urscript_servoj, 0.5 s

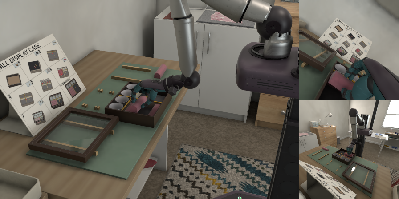R joints -2 72 6 119 1 -77 1, 526 74 880, 49 12 -87, 87 -2 49, 26, tips 15 25 125, 24 66 126, 6 66 125, -10 41 60, -22 40 54. Torso joints 818. Base. Camera 55 1248 1599, 30 -82 -49, -94 -34 0
servoj([-0.0264, 1.2628, 0.1018, 2.0707, 0.0092, -1.3520, 0.0133])
rq_move(185)
set_thumb([0.015, 0.025, 0.125])
set_index([0.024, 0.066, 0.126])
set_middle([0.006, 0.066, 0.125])
set_ring([-0.010, 0.041, 0.060])
set_little([-0.022, 0.040, 0.054])
set_torso([0.818])
set_base([0.000, 0.000, 0.0000])

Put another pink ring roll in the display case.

servoj([-0.0686, 1.3365, 0.1029, 2.0120, 0.0758, -1.3719, -0.0437])
rq_move(224)
set_thumb([0.016, 0.032, 0.123])
set_index([0.023, 0.061, 0.125])
set_middle([0.006, 0.064, 0.125])
set_little([-0.021, 0.040, 0.054])
